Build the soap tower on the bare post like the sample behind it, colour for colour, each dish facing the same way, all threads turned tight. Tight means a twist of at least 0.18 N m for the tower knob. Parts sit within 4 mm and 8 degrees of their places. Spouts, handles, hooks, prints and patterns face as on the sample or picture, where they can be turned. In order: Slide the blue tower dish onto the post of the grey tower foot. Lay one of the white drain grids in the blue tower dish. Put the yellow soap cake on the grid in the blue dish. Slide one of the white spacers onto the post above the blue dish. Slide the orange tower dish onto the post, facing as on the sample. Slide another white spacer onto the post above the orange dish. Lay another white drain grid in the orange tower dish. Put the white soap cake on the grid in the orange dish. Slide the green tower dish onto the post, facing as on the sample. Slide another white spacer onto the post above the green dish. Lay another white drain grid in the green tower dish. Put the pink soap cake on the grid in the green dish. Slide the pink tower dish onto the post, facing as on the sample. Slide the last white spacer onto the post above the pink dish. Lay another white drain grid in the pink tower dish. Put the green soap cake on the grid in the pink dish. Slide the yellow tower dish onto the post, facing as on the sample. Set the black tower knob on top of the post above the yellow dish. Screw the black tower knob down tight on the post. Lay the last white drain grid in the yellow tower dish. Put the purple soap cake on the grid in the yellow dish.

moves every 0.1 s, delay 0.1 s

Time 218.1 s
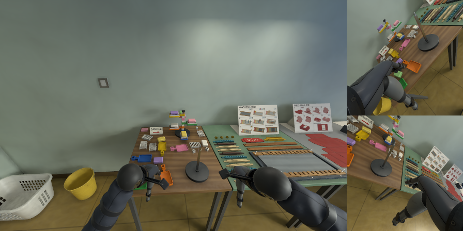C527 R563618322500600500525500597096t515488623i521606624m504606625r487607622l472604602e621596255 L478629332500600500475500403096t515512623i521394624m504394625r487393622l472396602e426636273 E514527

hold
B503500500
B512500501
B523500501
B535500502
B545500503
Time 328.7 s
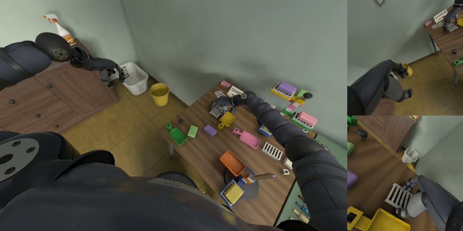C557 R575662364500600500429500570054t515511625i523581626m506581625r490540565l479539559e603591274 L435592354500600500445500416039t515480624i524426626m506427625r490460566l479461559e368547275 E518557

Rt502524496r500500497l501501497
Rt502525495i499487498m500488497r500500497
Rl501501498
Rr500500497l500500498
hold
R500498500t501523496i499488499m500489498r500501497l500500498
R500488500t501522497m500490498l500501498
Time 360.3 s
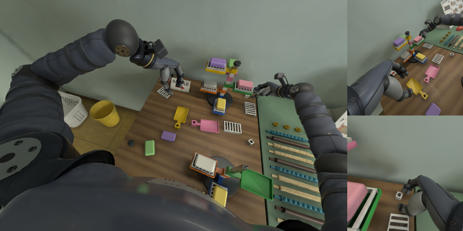C557 R624631375456587524550501586033t515523624i524571626m506571625r490540566l479539560e614588264 L492578336519597483436499423038t515479624i524427626m506427626r490460566l478461559e391558314 E518557

L441491518505496506500
R502499499501501499500 L441491517505496507500
L441492517505497507500
R501500500 L441492518505497506500
L441492518505497506500
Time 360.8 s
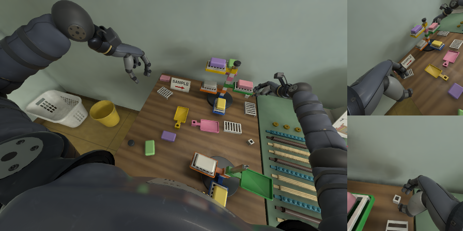C557 R625631376457587525551500586033t515523624i524571626m506571625r490540566l479539560e614588265 L460574347509599493441500419038t515479624i524427626m506427626r490460566l478461559e374551292 E518557

L444493517504497506500
L449493515504497506500
L461495512503498505500
L475497508502498503500e496499490
L488499504501499502500
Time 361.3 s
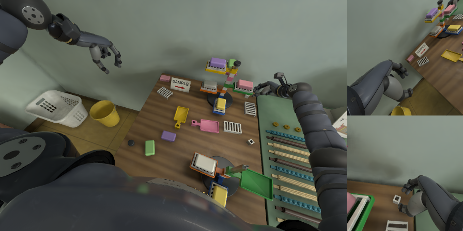C557 R625631376457587525551500586033t515523624i524571626m506571625r490540566l479539560e614588265 L436571354501600500445500416038t515479624i524427626m506427626r490460566l478461559e369546279 E518557

hold
hold
hold
hold
R497506502
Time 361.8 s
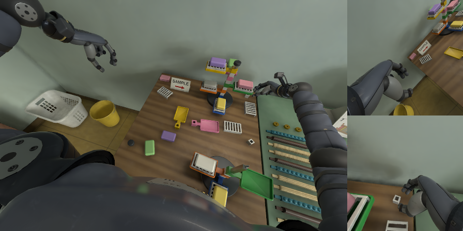C557 R625631376457587525551500586033t515523624i524571626m506571625r490540566l479539560e614588265 L435570354500600500445500416038t515479624i524427626m506427626r490460566l478461559e369546279 E518557

R494513505
R491517506
R491517506
R492515505
R495512503
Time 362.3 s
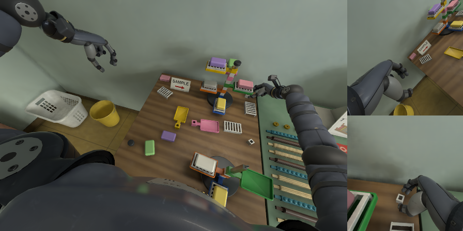C557 R621638378457587525551500586033t515523624i524571626m506571625r490540566l479539560e609590268 L435570354500600500445500416038t515479624i524427626m506427626r490460566l478461559e369546279 E518557

R497506502
R499502500
hold
R500502500500500501500t500505500i500495500m500496500
Rt500513500i500487500m500488500
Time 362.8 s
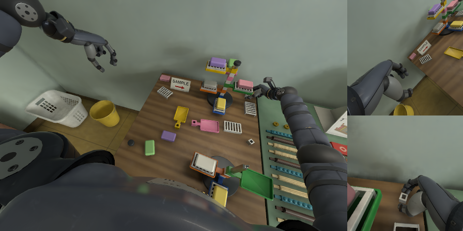C557 R620640379457587526551500586032t515523624i524570626m507571625r490540566l479539560e609591269 L435570354500600500445500416038t515479624i524427626m506427626r490460566l478461559e369546279 E518557

hold
Rt501503499i500498499m499498499
R500502499t502511496i499496497m499498498r500500498l500500498
Rt502520492i498492496m499494496r500500497
Rt502521493i498489497m499492497r500500497l501500497
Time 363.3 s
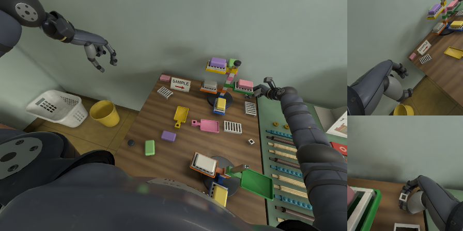C557 R620640379457586526551500586018t515531624i524564625m506564624r490540565l479539559e609591269 L435570354500600500445500416038t515479624i524427626m506427626r490460566l478461559e369546279 E518557

Ri498488496m500491496r500500497
Rm500491497r500500497l501501497
Rr500500497
Rt502517494i499490497m499492497r500500497l500500498
R500499500t502520493i499489497m499491497r500501497l500500498
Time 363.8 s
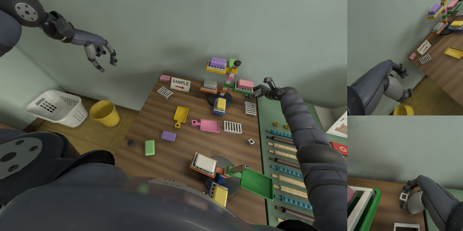C557 R620640379457586526551500586017t515532624i524563625m507564624r490540560l479540554e608591269 L435570354500600500445500416038t515479624i524427626m506427626r490460566l478461559e369546279 E518557

R500489500l500500498
R500477498500499500500t502516495i498490497m499493498r500501498l500501498e511492494
R498467491500496500500t502513496i498492497m500494498r500501498e517491486
R495464481500493500500t502514496l500501499e521493479
R492467467500488500500r499501499l500501499e524496468
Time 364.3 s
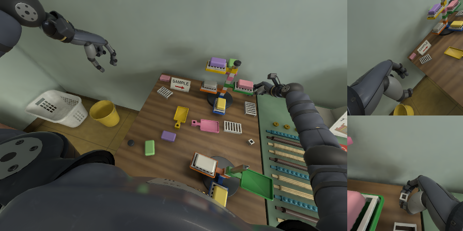C557 R620630376456587524548500588017t514532624i523563625m506564625r490541557l479541552e615588263 L435570354500600500445500416038t515479624i524427626m506427626r490460566l478461559e369546279 E518557

R489473454500483501500t502517494i499490497m499493497r499501499e525498460
R487476447500480501500t502519494m499492497e524497457
R485475444500479501500t503520493i499489497m499491497r500501499e522494457
R485474444500478501500e519490459
R485474444500478501500
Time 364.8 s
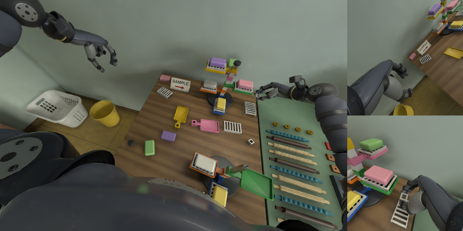C557 R613616350451587509518500598017t515532624i524563625m506564625r490543556l478542551e627585241 L435570354500600500445500416038t515479624i524427626m506427626r490460566l478461559e369546279 E518557

R484474444500478501500
R483475444500478501500
R480474445499478501500
R476474447499477501500
R471473450500477501500
